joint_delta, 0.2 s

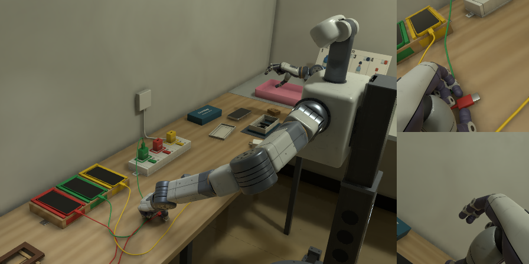R joints -21 42 53 114 90 -48 -32, 457 -521 221, 70 11 -70, 69 10 71, 69, tips 15 5 124, 23 88 126, 6 89 125, -10 40 66, -22 40 59. L joints 24 91 -58 95 137 -25 -41, 439 465 -5, -3 -30 -95, -98 22 -3, 10, tips 18 -29 105, 17 -65 108, 6 -43 74, -10 -40 66, -22 -39 59. Torso joints 656. Base. Camera -246 1421 894, 45 -78 -44, -85 -52 5

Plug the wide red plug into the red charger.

R501502498500497501504499t499501500m500501500r500500500l500500500 L499494498495501501496499t499498502i500503500m500500500l500500500 B500500500
